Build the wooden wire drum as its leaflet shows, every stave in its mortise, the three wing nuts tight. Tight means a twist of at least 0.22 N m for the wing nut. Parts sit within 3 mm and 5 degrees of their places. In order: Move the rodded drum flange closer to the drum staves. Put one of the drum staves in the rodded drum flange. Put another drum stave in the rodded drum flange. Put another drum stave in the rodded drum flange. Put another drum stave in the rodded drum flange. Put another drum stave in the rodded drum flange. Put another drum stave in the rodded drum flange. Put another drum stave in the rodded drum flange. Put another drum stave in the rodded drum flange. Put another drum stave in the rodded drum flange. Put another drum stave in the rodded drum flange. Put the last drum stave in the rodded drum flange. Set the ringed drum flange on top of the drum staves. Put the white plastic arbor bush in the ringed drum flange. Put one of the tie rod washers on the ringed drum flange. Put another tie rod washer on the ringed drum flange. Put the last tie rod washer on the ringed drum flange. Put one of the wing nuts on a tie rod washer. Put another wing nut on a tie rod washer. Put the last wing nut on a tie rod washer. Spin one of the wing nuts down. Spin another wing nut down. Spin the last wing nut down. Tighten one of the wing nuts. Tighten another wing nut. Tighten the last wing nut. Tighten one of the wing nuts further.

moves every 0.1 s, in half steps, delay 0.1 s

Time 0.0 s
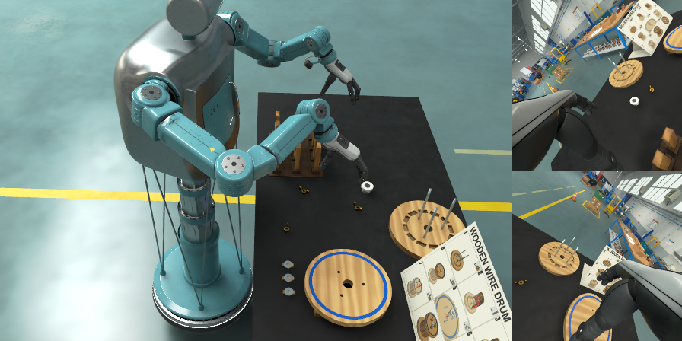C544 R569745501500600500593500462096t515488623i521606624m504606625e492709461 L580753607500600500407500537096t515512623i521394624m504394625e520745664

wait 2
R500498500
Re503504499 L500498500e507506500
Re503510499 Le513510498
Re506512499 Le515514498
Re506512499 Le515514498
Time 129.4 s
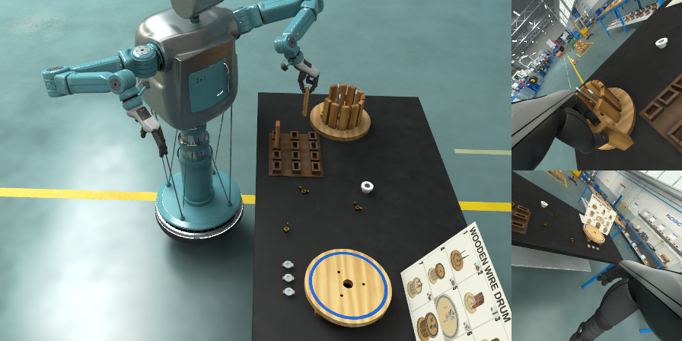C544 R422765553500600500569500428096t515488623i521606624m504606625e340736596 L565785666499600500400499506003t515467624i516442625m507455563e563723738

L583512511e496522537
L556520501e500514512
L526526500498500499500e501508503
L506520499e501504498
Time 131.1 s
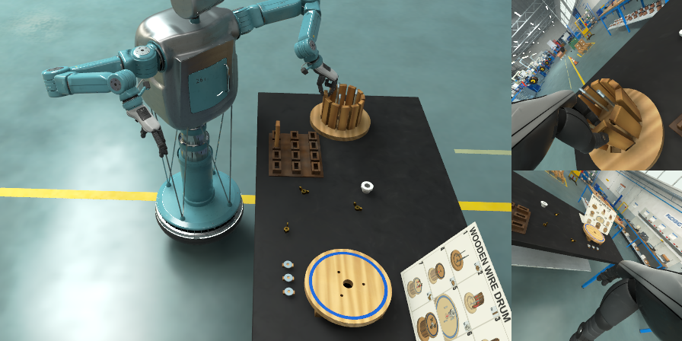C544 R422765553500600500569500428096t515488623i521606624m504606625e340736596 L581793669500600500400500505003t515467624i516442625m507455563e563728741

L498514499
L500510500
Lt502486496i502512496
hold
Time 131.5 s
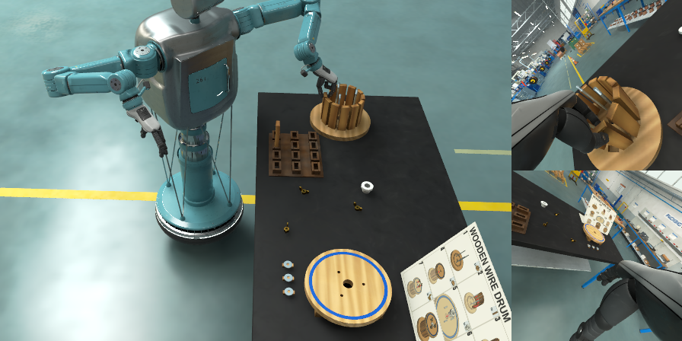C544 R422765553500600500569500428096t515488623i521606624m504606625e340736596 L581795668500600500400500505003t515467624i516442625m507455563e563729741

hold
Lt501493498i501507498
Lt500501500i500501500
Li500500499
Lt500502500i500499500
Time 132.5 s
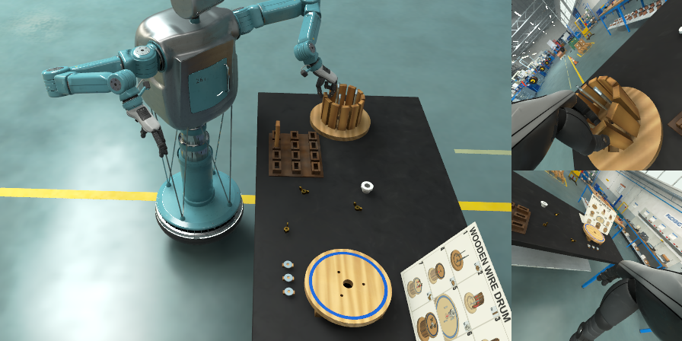C544 R422765553500600500569500428096t515488623i521606624m504606625e340736596 L581795669500600500400500505011t515472624i516437625m507456564e563729741

Li500498500
hold
Lm500500502
L500488500m499500502
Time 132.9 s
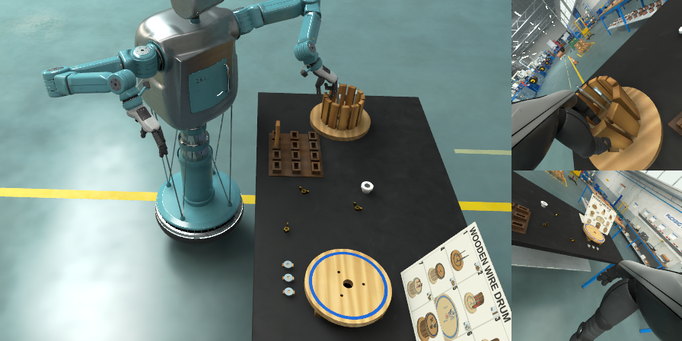C544 R422765553500600500569500428096t515488623i521606624m504606625e340736596 L581795669500600500400500505016t515475624i515431626m507457571e563729741

L500464500m499500502
L487452487
L462456462m500499502
L440470442502498501500m500499501
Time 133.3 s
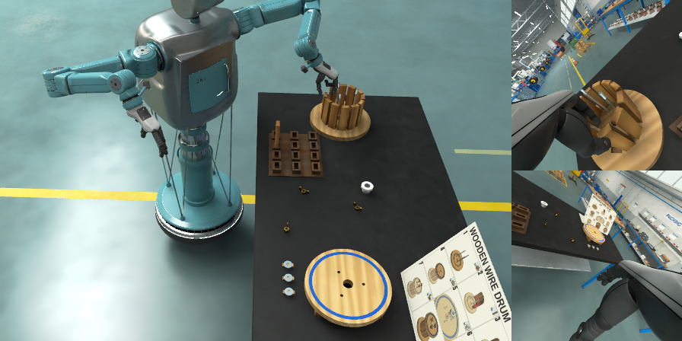C544 R422765553500600500569500428096t515488623i521606624m504606625e340736596 L580789668500600499400500505016t515475624i515431626m506457573e562727741

L427484429
L421496423
L419500422
L419500422500498500500e486476381
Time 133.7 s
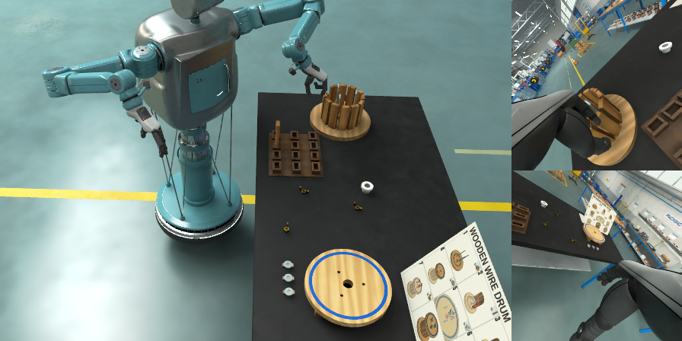C544 R422765553500600500569500428096t515488623i521606624m504606625e340736596 L563785652500600500400500504016t515475624i515431626m506456574e564720716

L419500422
L419500422
L419502422
L419504422499498502500e453496393
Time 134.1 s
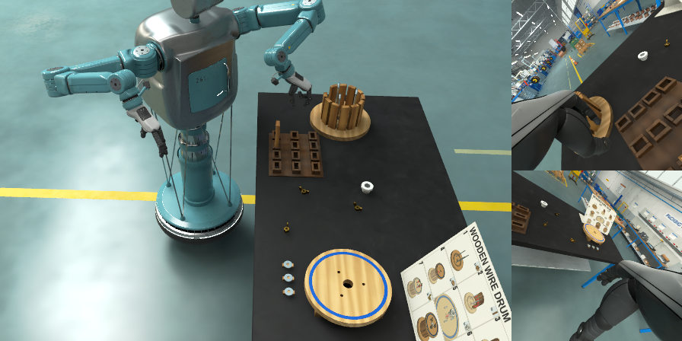C544 R422765553500600500569500428096t515488623i521606624m504606625e340736596 L549785638500600500400500503016t515475624i515431626m506456574e560718698

L421508423
L431518434
L451532453
L475542475
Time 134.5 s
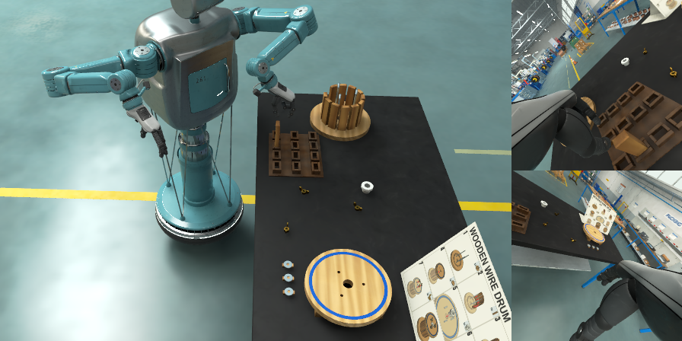C544 R422765552500600500569500428096t515488623i521606624m504606625e340736596 L532787622500600500400500502016t515475624i515431626m506456574e550719677

L492546490
L498536499
L500518500
hold
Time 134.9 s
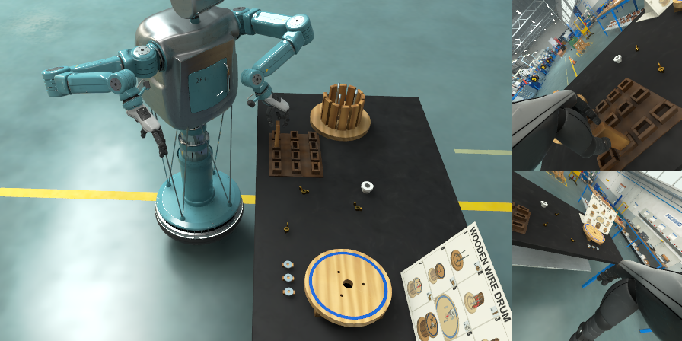C544 R422765553500600500569500428096t515488623i521606624m504606625e340736596 L529796619500600500400500502016t515475624i515431626m506456574e548725672

hold
hold
Lt500495500i500506500
hold
Lt500495500i500506500
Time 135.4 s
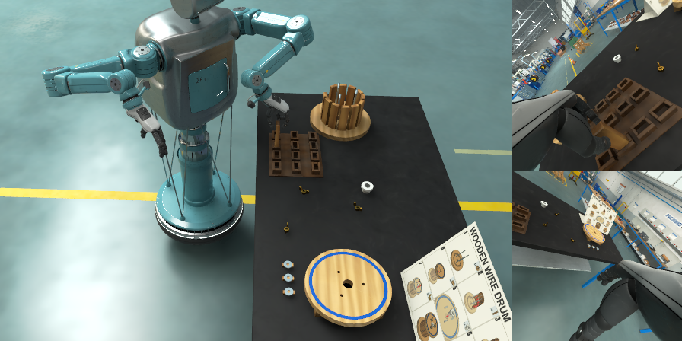C544 R422765553500600500569500428096t515488623i521606624m504606625e340736596 L529796619500600500400500502011t515472624i515435626m506456574e548725672

Lt500496500i500506500
Lt500496500i500506500
Lt500496500i501507500
Lt501500500i500503499
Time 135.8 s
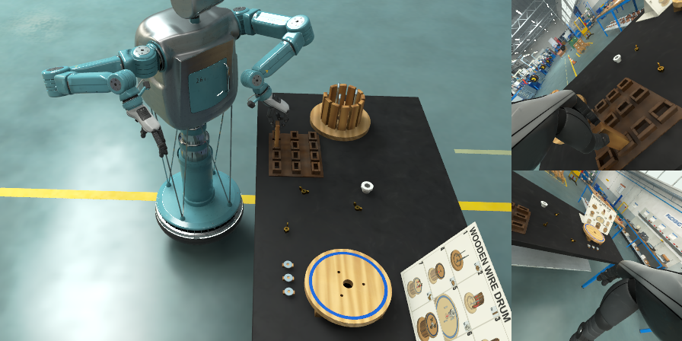C544 R422765553500600500569500428096t515488623i521606624m504606625e340736596 L529796619500600500400500502005t515468624i515440626m506456574e548725672

Lt501495498i501507497m500500499
Lt501489496i502511495m500500497
Lt501484495i502514495
L500488500m500500497
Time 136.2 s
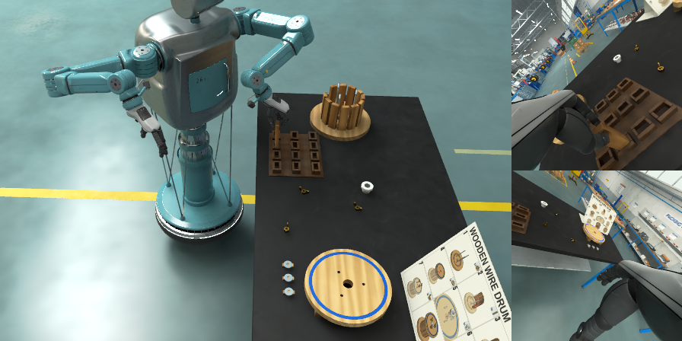C544 R422765553500600500569500428096t515488623i521606624m504606625e340736596 L529796619500600500400500502003t515468624i516443625m506456572e548725672

L500466500m500500497
L509450512500502500500m500500497
L525448536500508500500m500500497e522458549
L541460563500514500500e538466575
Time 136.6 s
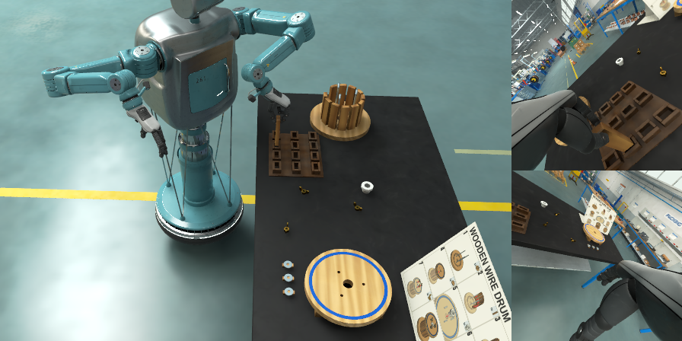C544 R422765552500600500569500428096t515488623i521606624m504606625e340736596 L531788622500600500400500505003t515467624i516443625m506456568e550719677

L553480582500518500500m500500497e549480599
L559496591500518500500
L560500593500520500500m500500497
L562500594503520499500
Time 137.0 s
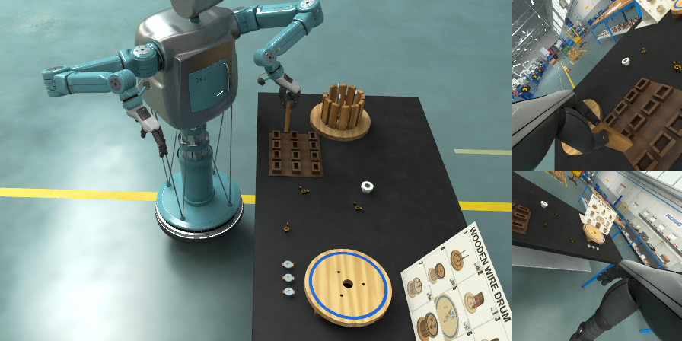C544 R422765553500600500569500428096t515488623i521606624m504606625e340735596 L543785640500600499402500518003t515467624i516443625m506456565e561717700

L562500594503520499500m500499497
L561500592500520500500e510524655
L560500593500520500500e494536661
L560500593502520501500e477548662
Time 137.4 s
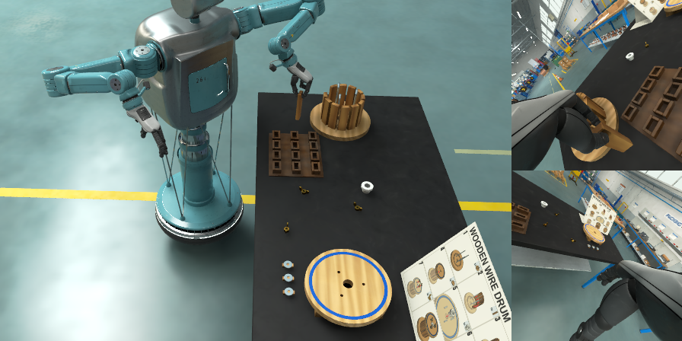C544 R422765553500600500569500428096t515488623i521606624m504606625e340736596 L556785659500600500405500533003t515467624i516443625m506455563e564723733

L562500594503520499500
L564500591501520498500
L568500584500520500500
L575502553500520500500
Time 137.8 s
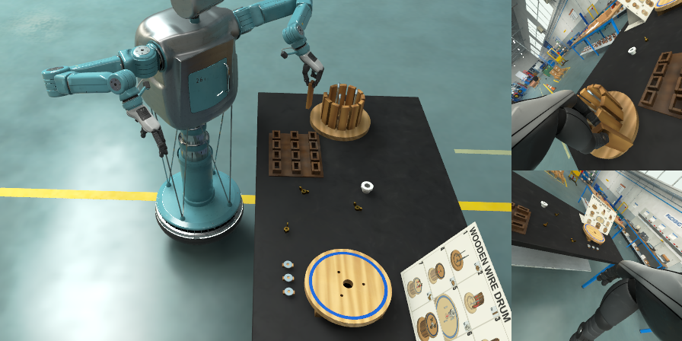C544 R422765553500600500569500428096t515488623i521606624m504606625e340736596 L569785678500600500411500546003t515467624i516443625m506455563e553737763

L578508506501520498500
L566518477501516498500
L537528478
L514526492500504500500
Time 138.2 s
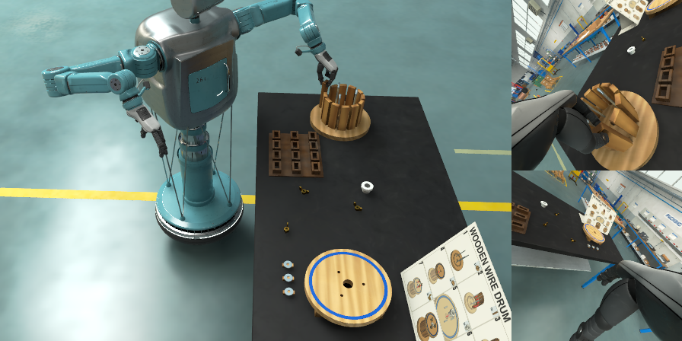C544 R422765552500600500569500428096t515488623i521606624m504606625e340736596 L582788677500600500417500555003t515467624i516443625m506455563e552739765

hold
L500502500
hold
hold
L504504498498496499500
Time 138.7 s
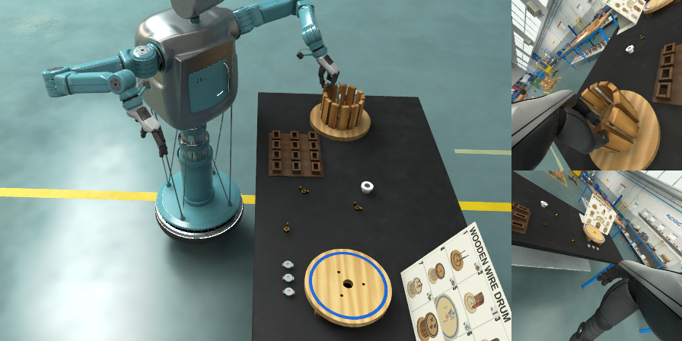C544 R422765553500600500569500428096t515488623i521606624m504606625e340736596 L582790677500600500417500556003t515467624i516443625m506455563e552739764

L508506495499494497500
L507508497
L503508499
L500508500
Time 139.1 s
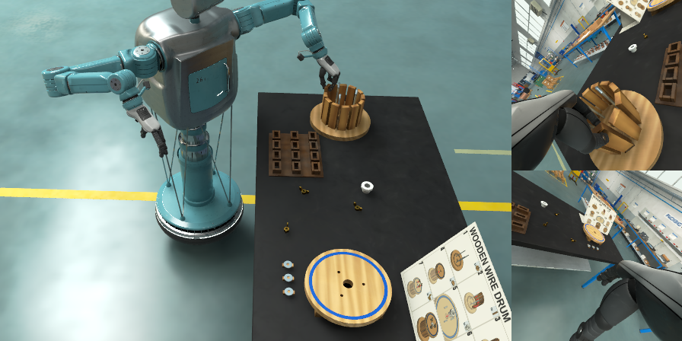C544 R422765553500600500569500428096t515488623i521606624m504606625e340736596 L583792677501600500416501554003t515467624i516443625m506455563e553739763

L500506500
L500506500
L500508500
L500514500t503486495i502513495
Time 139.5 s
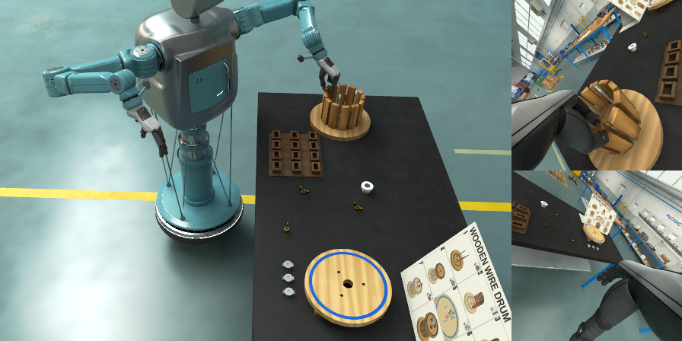C544 R422765553500600500569500428096t515488623i521606624m504606625e340736596 L583793677501600500416501554003t515467624i516443625m506455563e553739763

L500516500
L500510500
hold
hold
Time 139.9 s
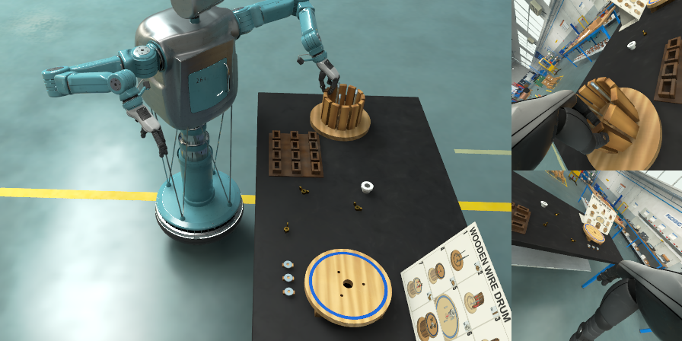C544 R422765553500600500569500428096t515488623i521606624m504606625e340736596 L583796677501600500416501554003t516467624i516443625m506455563e553739763

Lt501490497i502510496
Lt500496499i500503499
Lt500501500i500499500
Lt500501500i500499500
Lt500502500i500499500
Lt500502500i499498500
Lt500506500i499493500m500500502
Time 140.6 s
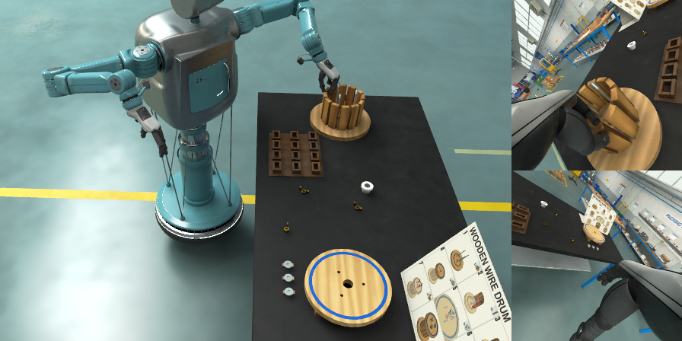C544 R422765553500600500569500428096t515488623i521606624m504606625e340736596 L583795677501600500416501554007t515470624i516440626m506455562e553739763

Lt500506500i499492500
Lt500503501i500494500m500501505
Lm500502508
L500496500t500499500m500500505
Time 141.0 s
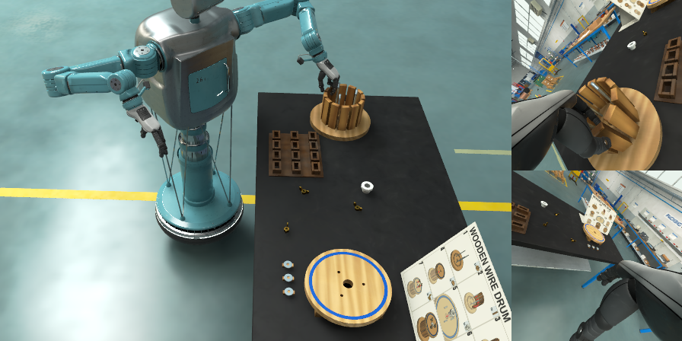C544 R422765553500600500569500428096t515488623i521606624m504606625e340736596 L583795677501600500416501554016t515475624i515433626m506456566e553739763

L500478500m500499504
L500454500m500500502
L500428500m500500502
L498414499m500500502
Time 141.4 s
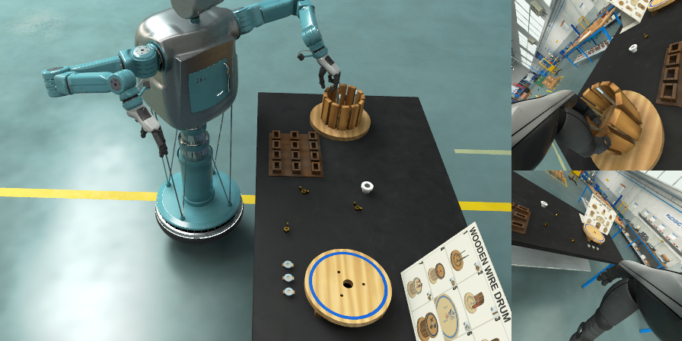C544 R422765553500600500569500428096t515488623i521606624m504606625e340736596 L583787677501600500416501554015t515474624i515432626m506456572e553738763

L500424500m500500502
L500444500
L500470500
L500490500
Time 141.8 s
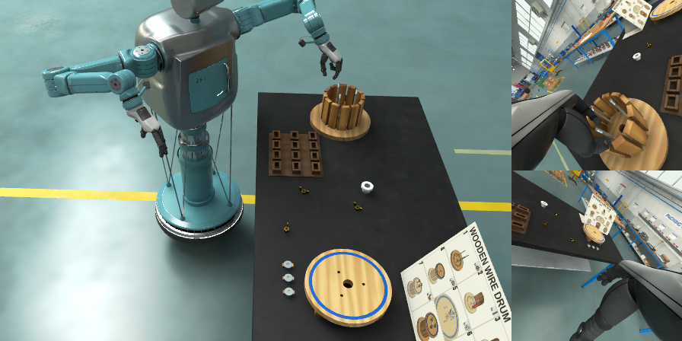C544 R422765553500600500569500428096t515488623i521606624m504606625e340736596 L583774677501600500416501554015t515474624i515432626m506456574e553736763

hold
hold
L500500500 B501499500
B505495502
B512490504
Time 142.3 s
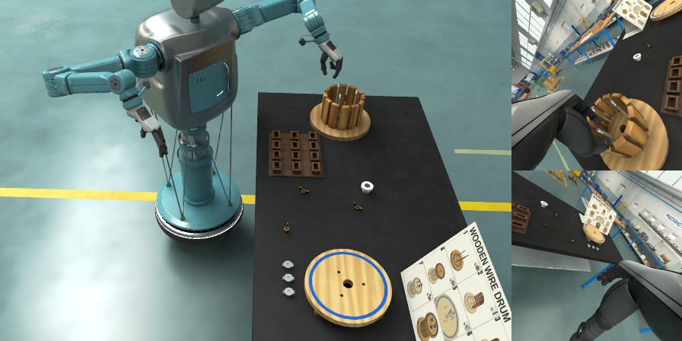C544 R423765552500600500569500428096t515488623i521606624m504606625e340736595 L583774676501600500416501554015t515474624i515432626m506456574e553736761

B518485507
B524481509
B529476510
B534472512
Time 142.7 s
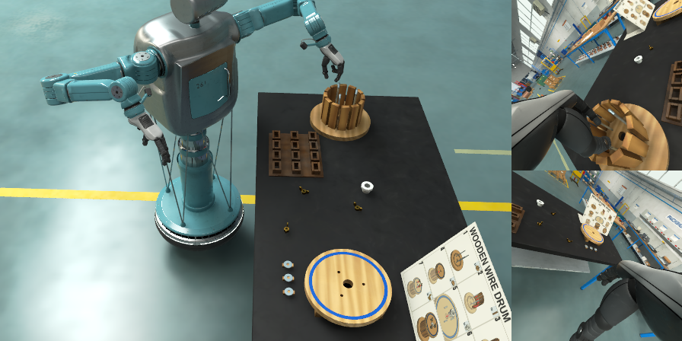C544 R426765541500600500571500429096t515488623i521606624m504606625e343736585 L584774669501600500415501552015t515474624i515432626m506456574e552736755

B539468514
B543465515
B546462516
B549460518
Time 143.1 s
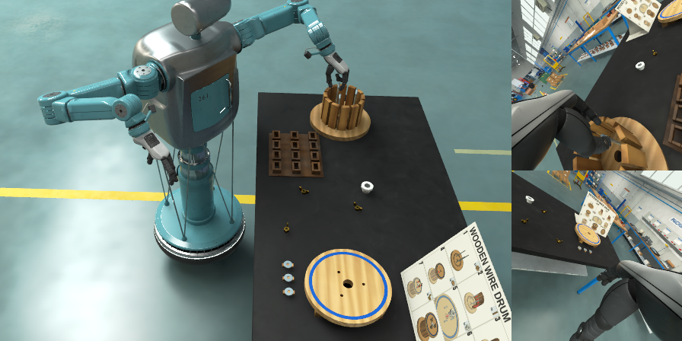C544 R435765518500600500574500432096t515488623i521606624m504606625e349736559 L587774652501600500412501548015t515474624i515432626m506456574e552736738

B551458519
B553457519
B554456519
B555455519
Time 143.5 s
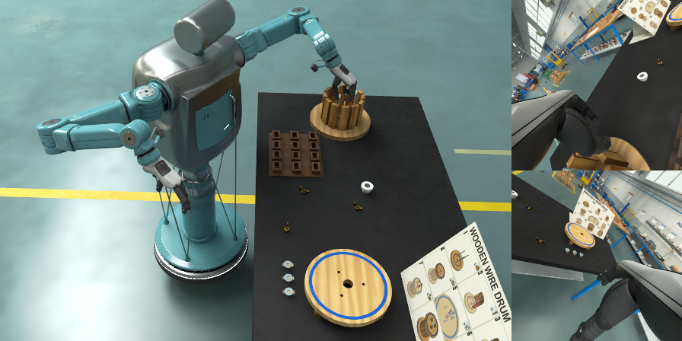C544 R449765484500600500578500437096t515488623i521606624m504606625e362736517 L592774628501600500409501543015t515474624i515432626m506456574e551736710

B554456519
B553457519
B551458518
B548460517
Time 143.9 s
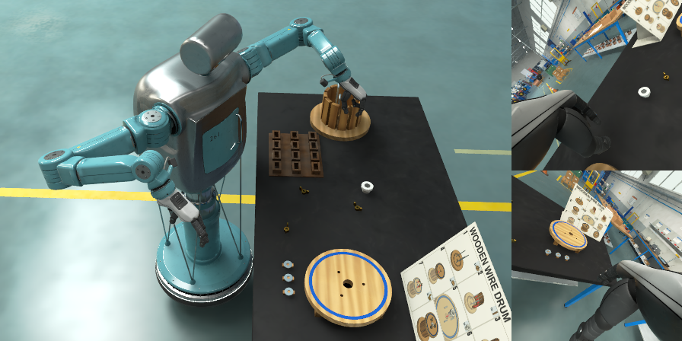C544 R464765455500600500581500442096t515488623i521606624m504606625e375736482 L598774607501600500407501537015t515474624i515432626m506456574e553736686

B545463516
B542466515
B538469514
B533473512
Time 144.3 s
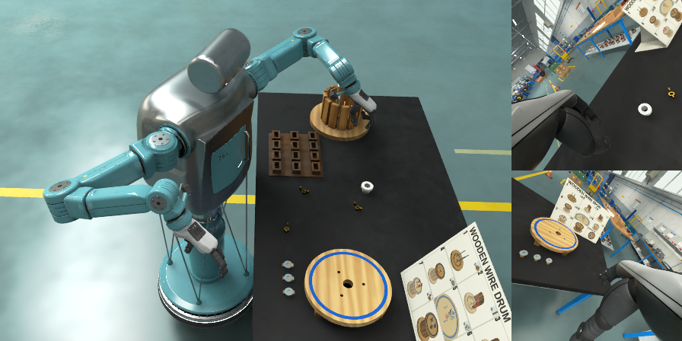C544 R475765435500600500584500445096t515488623i521606624m504606625e384736461 L603774592501600500406501533015t515474624i515432626m506456574e554736671

B527478510
B521482508
B516486506
B510491503
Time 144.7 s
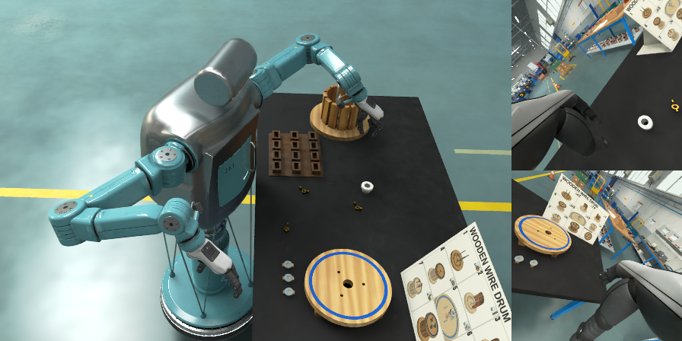C544 R484765421500600500585500448096t515488623i521606624m504606625e392736444 L607774583501600500405501531015t515474624i515432626m506456574e556736659

B505497501
hold
hold
hold
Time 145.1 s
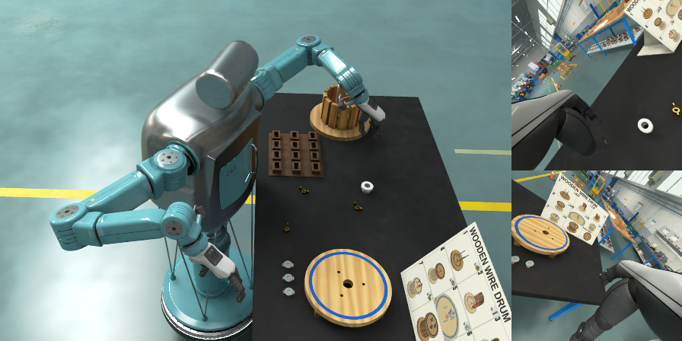C544 R485765420500600500586500448096t515488623i521606624m504606625e394736440 L608774581501600500405501530015t515474624i515432626m506456574e557736656

hold
hold
hold
hold
Ri499500500m500495500
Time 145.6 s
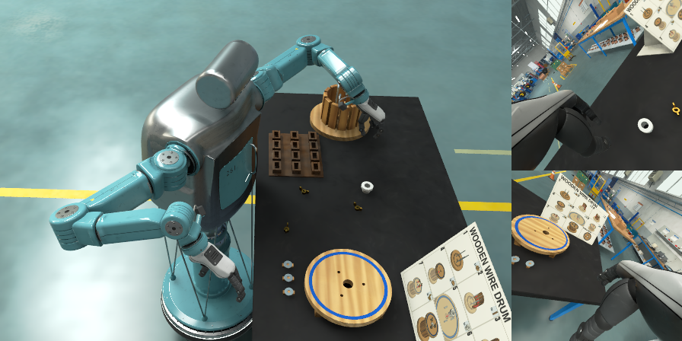C544 R485765419500600500585500448096t515488623i521606624m504606625e394736440 L608774581501600500405501530015t515474624i515432626m506456574e557736656

Ri497500500m500471496
Ri495500500m501447477
Rm502449460
Ri497500500m502470456
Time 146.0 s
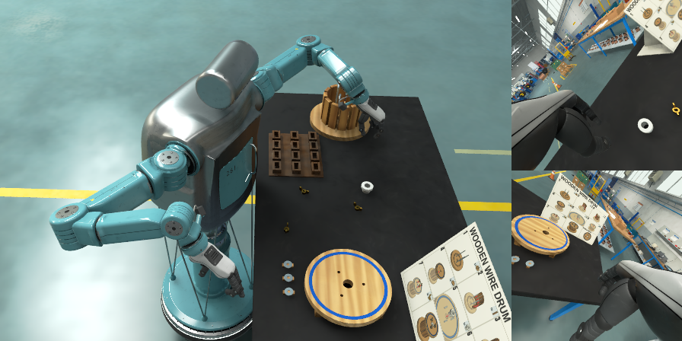C544 R485765419500600500585500448076t515488623i517604624m505554602e394736440 L608774581501600500405501530015t515474624i515432626m506456574e557736656

Rm501490472
hold
hold
R519510500503498499500t500502501i500494502 L495508478497500501500t500502500i500498500
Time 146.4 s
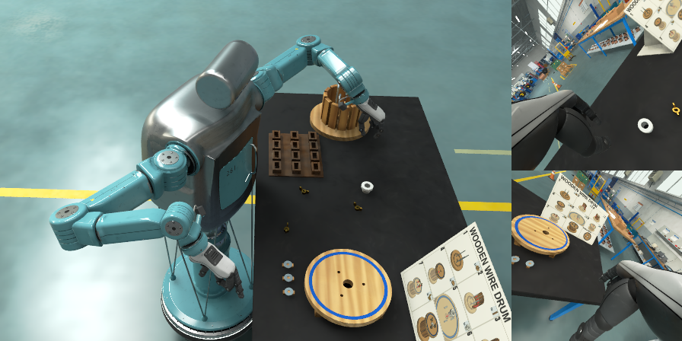C544 R485765419500600500585500448072t515488623i515605624m506544575e394736440 L608774581501600500405501530015t515474624i515432626m506456574e557736656

R540522499504496498500t500507501i500488501 L490516451494500501500t500508500i500493500
R566534496507496497500t500512501i500486501 L486528423493502503500
R582542497509494496500t500513501i500489500 L484532408491502504500
R591546497510494495500i500490500 L480536399488502504500
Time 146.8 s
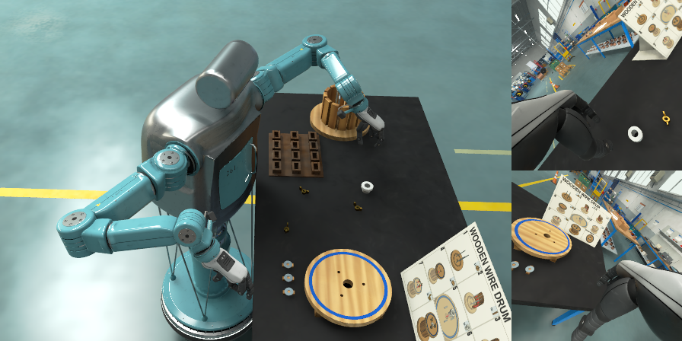C544 R497771419502600505587501451053t515499626i515590626m506544574e404737432 L605779567499600496405501531025t515481624i515426626m506456574e564732648

R591548497510494495500i500489500 L480536396488500504500e552474427
R593548498509494494500t500503498i500489499 L480536396488500504500
R594550497510492492500t500508499i500496500 L480536396489500503500
R594548497511492493500t500511500i500496500 L480538396488502504500
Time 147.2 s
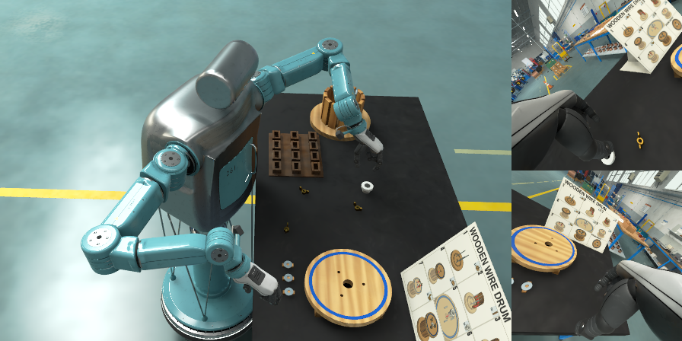C544 R514780419504599512589501455041t515505624i515578625m506544574e416740426 L601786548497599489405500531026t515482624i515425626m506456574e572728636

R594548497510494495500t500512500 L480536396488502504500
R594548497509494494500t500507500i501490499m500500499 L480536396488502504500e531510408
R594550497509494494500t500499500i500499500m501500500 L479538397489500503500e525514410
R594550497509494494500t500502500e584524493 L479536397487500502500e516520409
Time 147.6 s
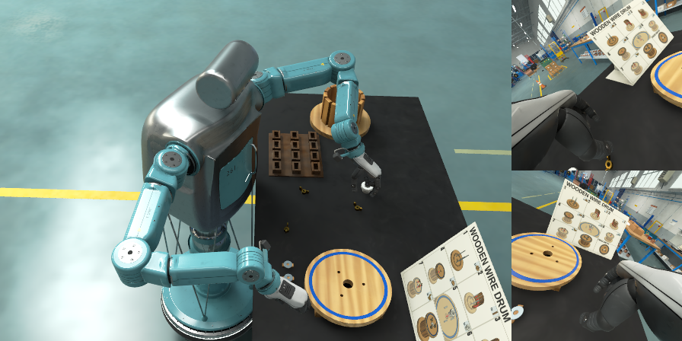C544 R534790419507598520591502459026t515517624i516572625m506543574e433746421 L597794525493598481405500532026t515482624i515425626m506456574e581730617

R594548497509494494500 L480536396486502503500e512526409
R594548497510492492500m499500500 L481538397488502504500e506530410
R591552497511494493500m499500500 L480540399488502504500e500536413
R582554497509494494500 L481542401489500503500e494540414
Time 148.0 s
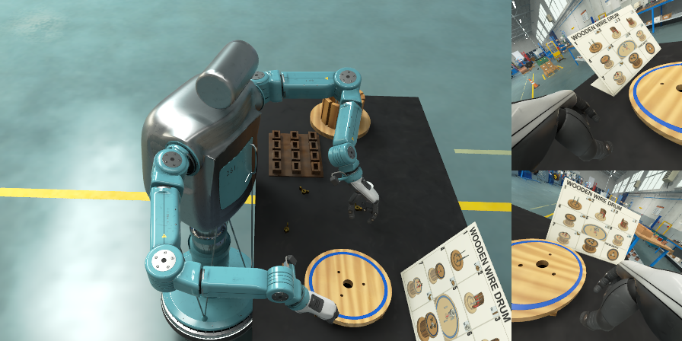C544 R553801419509596528594501465026t516518624i515575625m506543574e451752421 L593802503490596473405499533026t515482624i515425626m506456574e583734597

R570554496506496494500 L484544412490500501500e489542423
R542558497 L490554444493500500500e490544451
R515558498501500498500 L498560477e493540477
R501554498 L501558498
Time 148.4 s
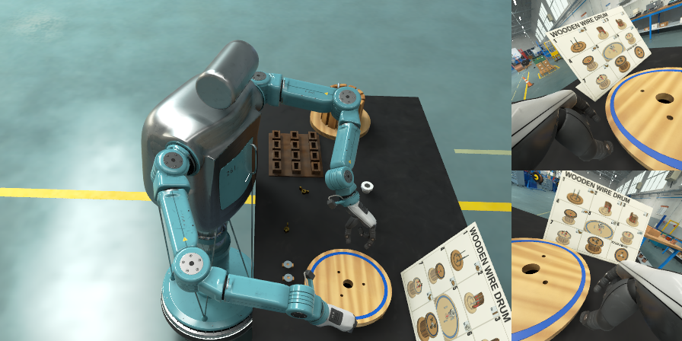C544 R565814419511594533594500467026t516518624i515575625m506543574e467760426 L589813488489594468406500533026t515482624i515425626m506456574e581745580

R500544500 L502548501
R501524498 L502530501
hold
hold
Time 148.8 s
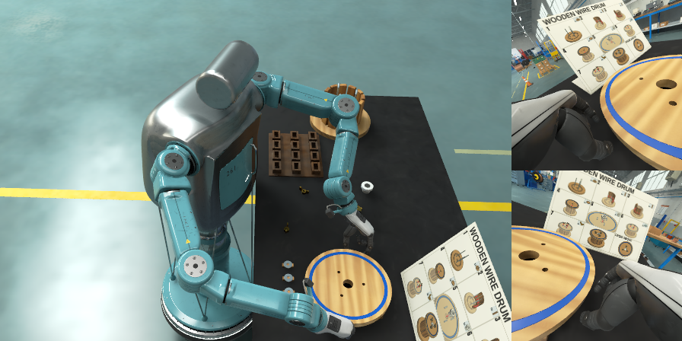C544 R565820418511594533594500467026t516518624i515575625m506543574e468763427 L590820488489594468406500533026t515482624i515425626m506456574e581749580

R500500500
L500500500
R501500506 L499500494
R503498514 L494498482
R507498519 L491498476
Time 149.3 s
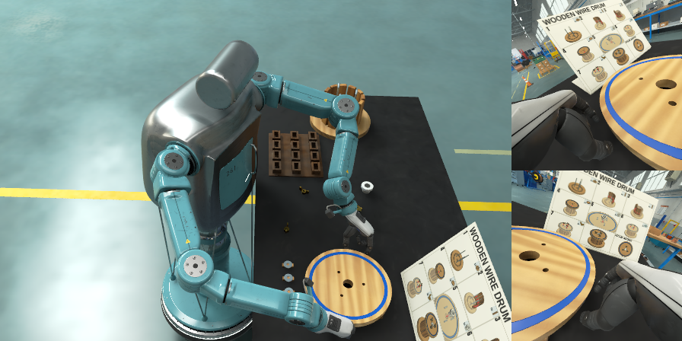C544 R566820419511594532594500467026t516518624i515575625m506543574e468763427 L589820487489594468405500533026t515482624i515425626m506456574e581750579

R507498519 L492498479
R506500518 L494498482
R505500515 L496498488
R504492512 L495490490
